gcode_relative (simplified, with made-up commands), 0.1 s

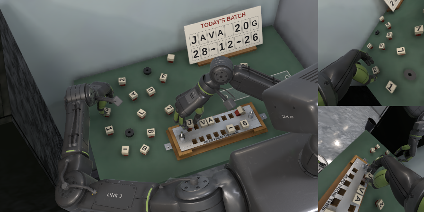R 427 90 66, 0 -2 -100, -2 100 -2, 17, tips 14 29 125, 24 61 126, 6 61 126, -10 42 56, -22 42 51. L 588 327 61, 1 0 -100, -87 50 -1, 35, tips 15 -22 124, 24 -72 125, 6 -72 125, -10 -40 66, -22 -39 60. Base. Camera -216 355 1130, 57 -15 -81, -32 -95 -5

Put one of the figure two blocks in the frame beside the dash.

T1 G91 G1 X0.0 Y0.0 Z0.0 A0.0 B0.0 C1.6 S1.9
T2 G91 G1 X1.0 Y0.2 Z-1.5 A0.0 B0.0 C0.0 S35.4
